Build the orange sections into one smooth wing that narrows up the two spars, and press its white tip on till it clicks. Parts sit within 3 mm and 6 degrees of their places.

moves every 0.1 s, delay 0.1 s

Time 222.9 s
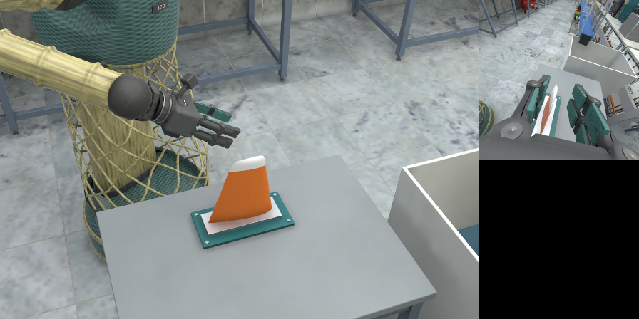C543 R490700489577557529535500406043e334637505

done
